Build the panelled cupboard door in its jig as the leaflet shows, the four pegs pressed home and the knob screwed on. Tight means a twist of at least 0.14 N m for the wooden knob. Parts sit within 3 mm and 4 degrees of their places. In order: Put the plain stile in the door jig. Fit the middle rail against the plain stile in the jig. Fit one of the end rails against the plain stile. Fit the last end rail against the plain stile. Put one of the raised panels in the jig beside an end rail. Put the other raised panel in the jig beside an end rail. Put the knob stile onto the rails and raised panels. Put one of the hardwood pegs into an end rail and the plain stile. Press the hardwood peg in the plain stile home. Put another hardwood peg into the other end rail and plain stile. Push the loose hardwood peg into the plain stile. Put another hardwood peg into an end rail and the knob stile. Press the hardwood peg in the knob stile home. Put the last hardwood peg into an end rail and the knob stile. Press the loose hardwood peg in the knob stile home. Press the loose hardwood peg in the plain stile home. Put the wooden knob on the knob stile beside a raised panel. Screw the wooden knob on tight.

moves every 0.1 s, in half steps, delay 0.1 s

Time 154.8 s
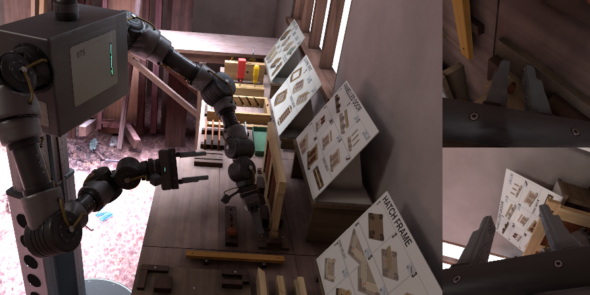C528 R505667531599489513516588456056e418680464 L554746555534577446501558582018e511654639

L508498502
L516496503
L522494503
L518494503
L512494502
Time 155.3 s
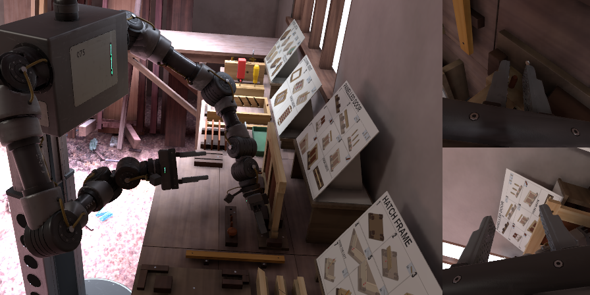C528 R505667531599489513516588456056e418680464 L557745556534577446501558582018e511653639

hold
hold
L500500500500500500482
hold
hold
hold
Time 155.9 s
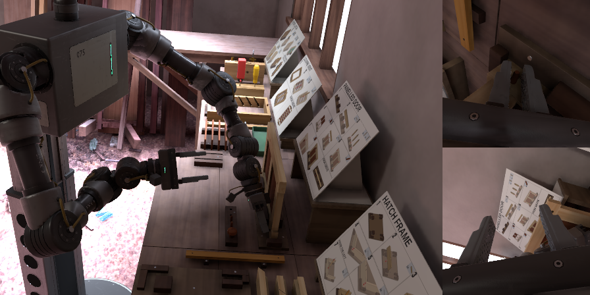C528 R505667531599489513516588456056e418680464 L558745556534577446501557582008e511653638

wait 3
L498500500
L496500500
L494500500
L494500500
hold
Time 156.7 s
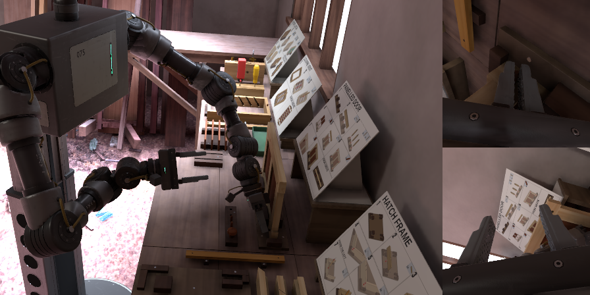C528 R505667531599489513516588456056e418680464 L557745556534577446501558582006e511653639

L498500500
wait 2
L502500500
L504500500
L506500500
L506500500
L504500500
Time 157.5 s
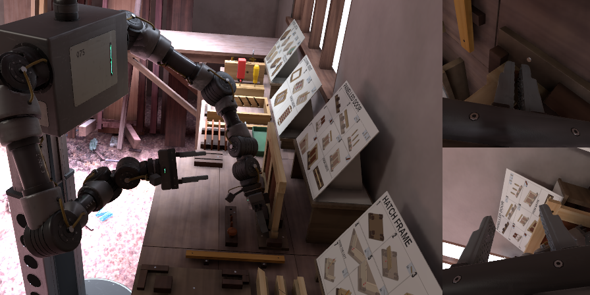C528 R505667531598489513516588456056e418680464 L557745556534577446501558582006e511653639

hold
hold
hold
L500500500500500500515
hold
hold
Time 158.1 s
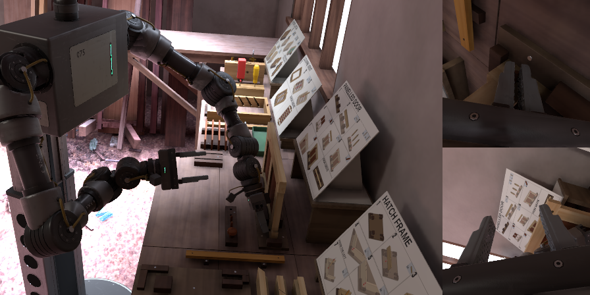C528 R505667531599489513516588456056e418680464 L558745556534577446501557582007e511653638

hold
L498494504
L494488508
L489474516
L483462527
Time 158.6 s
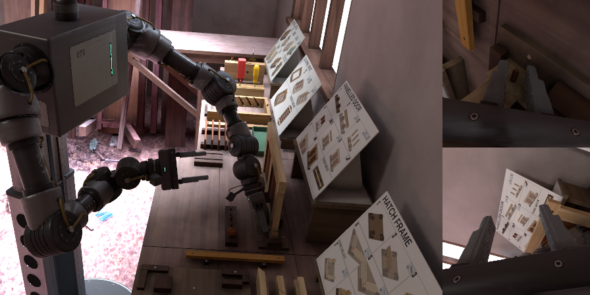C528 R505667531599489513516588456056e418680464 L558744557534577446501558582021e511652640

L475454535504502498500e510462556
L465456535512508498500
L447464534526520495500
L427476533546536492500
L411486532562548491500e533442463
